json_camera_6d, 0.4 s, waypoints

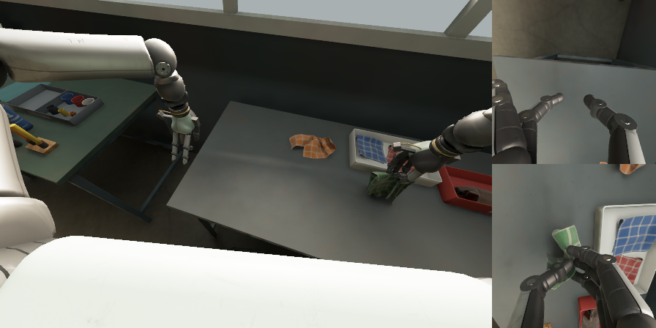R 521 27 563, 5 44 90, 28 -87 41, 0, tips 0 -11 144, 23 -2 144, 0 7 147, -23 -1 145. L -207 -86 646, 0 55 84, 30 -80 52, 30, tips 0 25 145, 23 -101 131, 0 -23 147, -23 -102 129. Base. Head 5 56. Camera 1444, 0 -56 -83
{"right": {"position": [0.521, 0.027, 0.563], "rotation": [-0.959, -0.232, 0.163, 0.280, -0.866, 0.415], "gripper": 0.000, "thumb": [0.000, -0.011, 0.144], "index": [0.023, -0.002, 0.144], "middle": [0.000, 0.007, 0.147], "ring": [-0.023, -0.001, 0.145]}, "left": {"position": [-0.207, -0.086, 0.646], "rotation": [-0.954, -0.249, 0.167, 0.300, -0.798, 0.523], "gripper": 0.030, "thumb": [0.000, 0.025, 0.145], "index": [0.023, -0.101, 0.131], "middle": [0.000, -0.023, 0.147], "ring": [-0.023, -0.102, 0.129]}, "base": [0.000, 0.000, 0.000], "head": [0.086, 0.978]}

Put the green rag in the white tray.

{"right": {"position": [0.571, -0.063, 0.684], "rotation": [-0.952, -0.251, 0.176, 0.273, -0.956, 0.111], "gripper": 0.000, "thumb": [0.000, -0.005, 0.141], "index": [0.023, -0.002, 0.144], "middle": [0.000, 0.000, 0.145], "ring": [-0.023, -0.002, 0.144]}, "left": {"position": [-0.207, -0.086, 0.646], "rotation": [-0.954, -0.248, 0.168, 0.300, -0.798, 0.522], "gripper": 0.031, "thumb": [0.000, 0.025, 0.145], "index": [0.023, -0.104, 0.128], "middle": [0.000, -0.024, 0.147], "ring": [-0.023, -0.103, 0.130]}, "base": [0.000, 0.000, 0.001], "head": [0.086, 0.978]}
